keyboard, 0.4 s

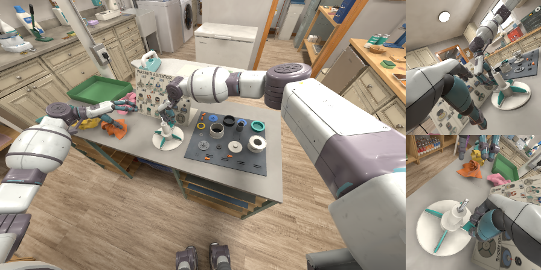R -195 612 579, 17 98 -7, -91 19 37, 0, tips 21 49 153, 33 69 154, 9 68 154. L -413 528 527, 52 80 28, -70 59 -39, 119, tips 21 14 152, 30 -130 154, 6 -130 154. Base. Head -6 52. Camera 701, 0 79 61, 100 0 0

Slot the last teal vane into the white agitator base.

R> a8 f21 w6 q3
